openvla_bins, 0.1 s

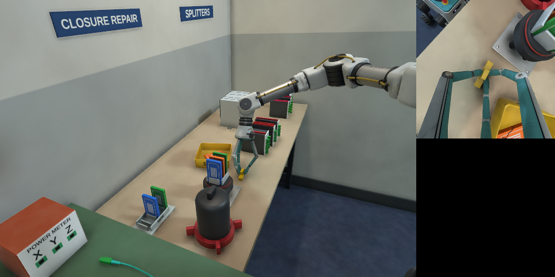R 148 146 1094, -7 99 9, -95 -10 30, 15, tips 0 -14 199, 11 8 198, -11 9 198. Base. Camera 669, -6 -88 -46

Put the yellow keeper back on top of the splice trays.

128 127 127 128 128 128 0 128 128 128 127 128 128 128 128 128 128 128 128
